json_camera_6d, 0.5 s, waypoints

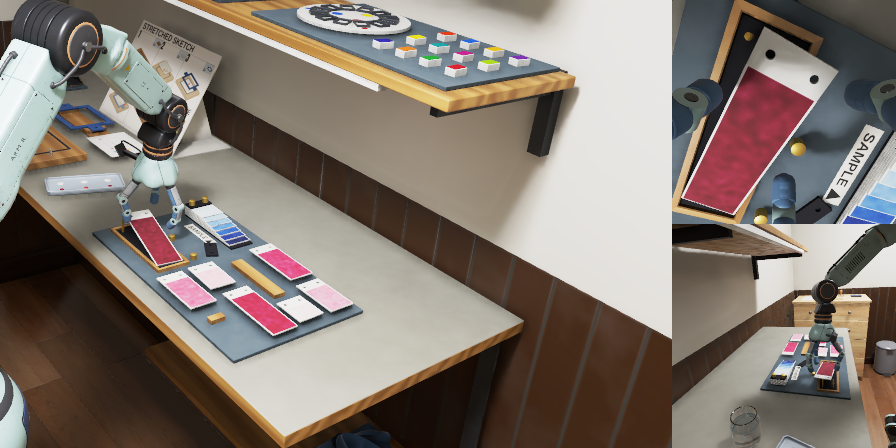R -390 -25 1683, -22 79 58, 82 -17 54, 85, tips 0 -51 147, 44 25 147, -44 25 147. Base. Camera 833, 10 -89 -44
{"arm": {"position": [-0.390, -0.025, 1.683], "rotation": [-0.524, -0.593, 0.611, 0.823, -0.169, 0.542], "gripper": 0.085, "thumb": [0.000, -0.051, 0.147], "index": [0.044, 0.025, 0.147], "middle": [-0.044, 0.025, 0.147]}, "base": [0.000, 0.000, 0.000]}

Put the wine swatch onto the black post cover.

{"arm": {"position": [-0.395, -0.005, 1.696], "rotation": [-0.528, -0.589, 0.611, 0.825, -0.185, 0.535], "gripper": 0.085, "thumb": [0.000, -0.051, 0.147], "index": [0.044, 0.025, 0.147], "middle": [-0.043, 0.025, 0.147]}, "base": [0.000, 0.000, 0.000]}
